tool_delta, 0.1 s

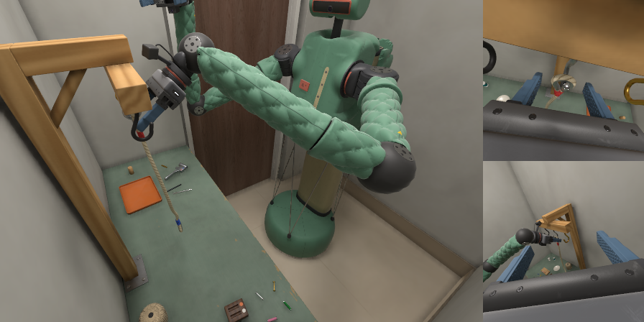R -271 44 917, -19 7 -98, -98 5 19, 110. L -246 251 489, -69 59 -42, -52 0 85, 72. Camera 823, 0 61 79, 100 0 0

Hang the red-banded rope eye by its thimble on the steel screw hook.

R500500500500500500500 L500500499500500500499
